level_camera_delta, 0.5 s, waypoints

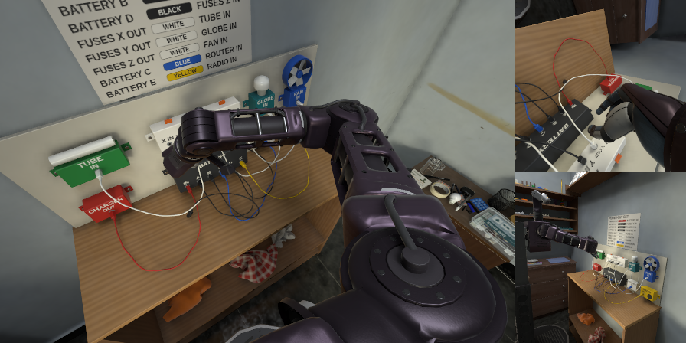R -166 435 383, 1 70 71, -82 41 -39, 12, tips 13 22 104, 13 57 106, 5 37 62, -9 34 55, -18 33 50. Base. Head -37 50. Camera 1499, 0 77 64, 100 0 0

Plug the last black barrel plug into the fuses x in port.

R550502465496507503501t500500501i500500500m500500499r500500500l500500500
